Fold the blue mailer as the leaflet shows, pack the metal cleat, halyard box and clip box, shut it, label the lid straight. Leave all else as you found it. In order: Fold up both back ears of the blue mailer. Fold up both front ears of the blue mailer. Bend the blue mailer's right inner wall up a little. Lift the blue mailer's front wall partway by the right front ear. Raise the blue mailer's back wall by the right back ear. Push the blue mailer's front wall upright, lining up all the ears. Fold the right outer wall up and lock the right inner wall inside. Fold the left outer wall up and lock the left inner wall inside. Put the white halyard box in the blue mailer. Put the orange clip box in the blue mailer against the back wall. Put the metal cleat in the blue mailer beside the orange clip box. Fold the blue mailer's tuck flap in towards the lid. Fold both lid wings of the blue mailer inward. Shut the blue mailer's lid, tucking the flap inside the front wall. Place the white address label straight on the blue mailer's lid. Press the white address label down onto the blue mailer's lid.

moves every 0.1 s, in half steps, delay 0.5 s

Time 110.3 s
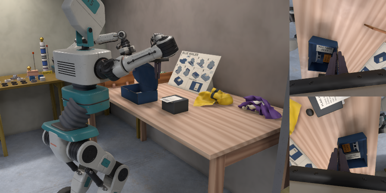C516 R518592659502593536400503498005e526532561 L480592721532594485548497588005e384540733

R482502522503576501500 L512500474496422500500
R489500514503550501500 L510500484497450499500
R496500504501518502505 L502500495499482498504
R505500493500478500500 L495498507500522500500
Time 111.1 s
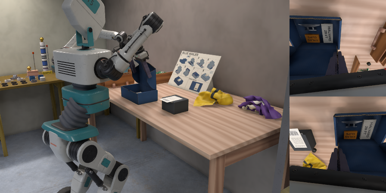C516 R506592665535593512466500594005e510506591 L480592709527593525432500573005e393522722

R525500487497410499500e533572427 L502500530503590501500e482546522
R519500493499442498500 L503502519500558500500
L501502506500522500500
hold
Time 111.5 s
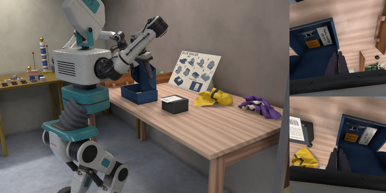C516 R509592662528593524435500576009e518513578 L478592712533593514462499592008e385528728

hold
R498502474499494498540 L470502506502500499540
R499504449500482496540e506548445 L445502515504506498540
R516504447498454492540e513578442 L454502532510538497540e456536515
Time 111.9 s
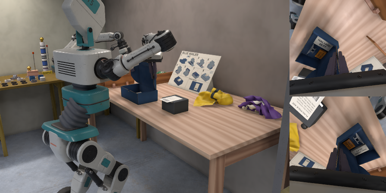C516 R514592659511593535404501526009e525527563 L478592718536593494520499598008e380537733

R538508460495424487540e511576454 L480506548515574499540
R557508489494410483540e509544487 L511510557516590501540
R564502515493406481529e514516524 L539504550517594498540
R548502538493402481500 L556502527519598497530
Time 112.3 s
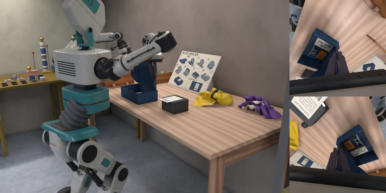C516 R514592657510593535403502523009e525528561 L476592719536593494522498597008e377537734

R525502559493400481500 L564502499521600498500
R496500572494400479500 L564500463523602497500
R467498577496400479500 L558500437522600495500
R459500557498414483500e500476585 L536500439519586497500
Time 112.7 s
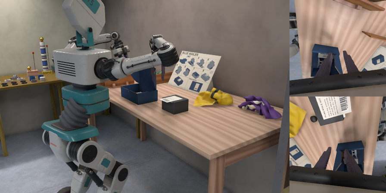C516 R521593649501593536404511475049e527542551 L470593728533594487563489577048e374544736

R465500524497434486500 L509500460514568497500
R470498506498462492500 L494498470508538498500
R468502503499490498500 L491500469503510501500
R466504508499508503500 L494504465499492503500
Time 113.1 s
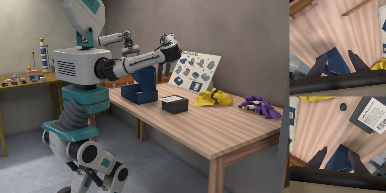C516 R528593659491595529441518421078e531539568 L482593730523595479596482521078e397545731

R463506516499516503500 L498506461497484504500
R466508517499516503500 L500508464496484502500
R471510514499512503500 L500512469498488501500
R473518505503508501500 L494520474499492498500
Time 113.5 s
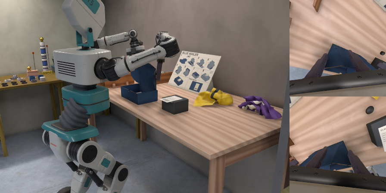C516 R519593669488597519498519402078e531536581 L487593718512597481590481461078e406545726

R473528496507502496500 L485528479501498493500
R478534491512500492500 L481534485500500487500
R484534490513500491500 L483534488501500484500
R487532491515500490500 L486534489503500483500
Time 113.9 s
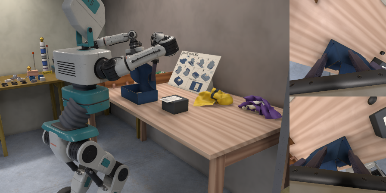C516 R511595671488598519490517402078e530535584 L486594710512597481593482468078e405545726

R488532490515500490500e503508470 L487536491503502483500e454516519
R487530493514500493500e501506475 L487534491502502486500
R487528493511498495500 L487532493502502490500
R491528496 L492530493500502496500
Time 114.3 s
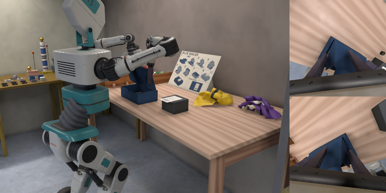C516 R506600671491597523487522403078e531536582 L484600705518597482593478471078e399547730

R496526497499500498500 L496530497500500500500
R500520500 L500522500
hold
hold
